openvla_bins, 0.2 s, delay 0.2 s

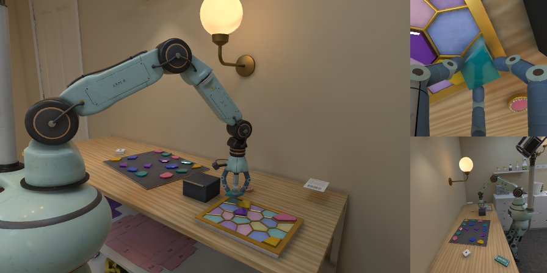R 116 214 1000, -3 97 24, 12 -23 97, 44, tips 0 -29 147, 26 15 146, -27 15 146. Base. Camera 493, 2 -97 -23

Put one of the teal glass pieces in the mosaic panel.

128 134 129 128 128 128 53 128 128 128 129 127 129 128 128 128 128 128 128
